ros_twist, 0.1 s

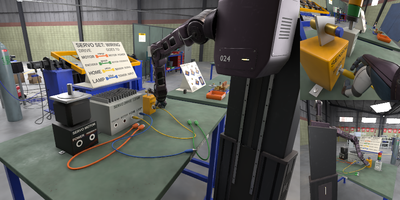R -95 -655 44, 19 -41 -89, -94 -34 -4, 16, tips 14 19 91, 14 60 91, 6 36 62, -8 33 55, -18 33 50. Base. Camera 641 298 471, -56 -78 -29, -81 58 -1

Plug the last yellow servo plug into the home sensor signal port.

twist: {linear: {x: 0.000, y: 0.000, z: 0.000}, angular: {x: 0.00, y: 0.00, z: 0.00}}
gripper: {position: 0.012}
thumb: {thumb_x: 0.008, thumb_y: 0.056, thumb_z: -0.001}
index: {index_x: 0.010, index_y: -0.049, index_z: 0.000}
middle: {middle_x: 0.000, middle_y: 0.000, middle_z: 0.000}
ring: {ring_x: 0.000, ring_y: 0.000, ring_z: 0.000}
little: {little_x: 0.000, little_y: 0.000, little_z: 0.000}
cmd_vel: {linear: {x: 0.000, y: 0.000}, angular: {z: 0.00}}
